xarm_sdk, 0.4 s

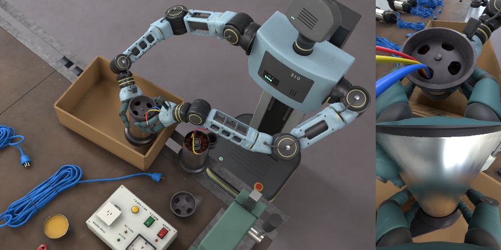R 504 -347 124, 40 78 -48, 90 -42 7, 85, tips 19 -50 131, 19 51 131, -19 46 131, -19 -45 131. L 502 -315 195, 33 -77 -55, -93 -37 -4, 87, tips 18 51 131, 19 -53 131, -19 -48 131, -19 46 132. Camera 1054 205 1506, -41 -25 -87, -63 77 7
right.set_servo_cartesian([504.0, -346.6, 124.0, 171.7, -61.2, 72.2])
right.set_gripper_position(646)
right.move_thumb(18.6, -49.9, 130.9)
right.move_index(18.6, 51.3, 131.4)
right.move_middle(-18.6, 46.3, 131.3)
right.move_ring(-18.6, -45.2, 131.4)
left.set_servo_cartesian([501.8, -315.2, 194.8, -175.6, -56.8, -71.7])
left.set_gripper_position(662)
left.move_thumb(18.2, 50.6, 131.1)
left.move_index(18.6, -52.6, 131.3)
left.move_middle(-18.6, -47.9, 131.4)
left.move_ring(-18.6, 45.6, 131.8)

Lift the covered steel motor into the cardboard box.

right.set_servo_cartesian([495.3, -343.4, 96.0, 162.1, -59.9, 80.5])
right.set_gripper_position(533)
right.move_thumb(18.8, -20.9, 128.9)
right.move_index(18.6, 7.5, 125.2)
right.move_middle(-18.6, 6.4, 125.0)
right.move_ring(-18.6, -6.6, 125.1)
left.set_servo_cartesian([487.6, -306.3, 165.8, -169.7, -61.1, -77.1])
left.set_gripper_position(549)
left.move_thumb(18.6, 22.5, 130.0)
left.move_index(18.6, -9.0, 126.2)
left.move_middle(-18.6, -6.1, 124.3)
left.move_ring(-18.6, 5.9, 124.4)
